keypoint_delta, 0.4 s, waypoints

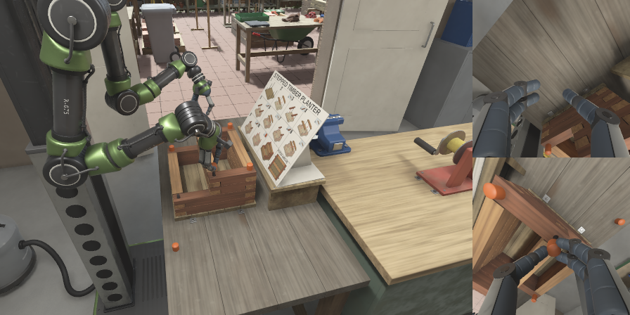R -72 588 781, 5 99 10, -51 12 -85, 9, tips 0 -12 144, 12 16 146, -12 13 146. L -155 634 1261, -1 100 0, 86 0 -51, 35, tips 0 27 145, 12 -25 146, -12 -26 146. Base. Camera 1626, 0 59 81, 100 -1 0

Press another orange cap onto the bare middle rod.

R504508505485503480495498496t500526486i500472485m500474486 L500500500t500500500i500500500m500500500 B500500500
